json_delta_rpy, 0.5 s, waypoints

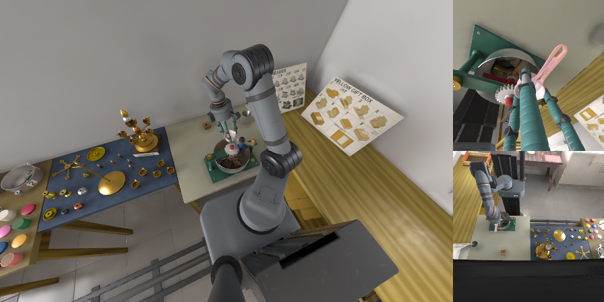R 461 -62 179, -22 -17 -96, 93 -33 -15, 59. Base. Head -22 58. Camera 4 142 822, 49 -20 -85, -37 -93 0

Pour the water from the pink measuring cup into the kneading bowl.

{"arm": {"position": {"x": -0.9, "y": 1.8, "z": 0.0}, "rotation": {"roll": -19.1, "pitch": 0.3, "yaw": 0.1}, "grip": 0.44}, "base": {"forward": 0.0, "left": 0.2, "turn_left": 0.0}, "head": {"pan": 0.1, "tilt": -0.2}}
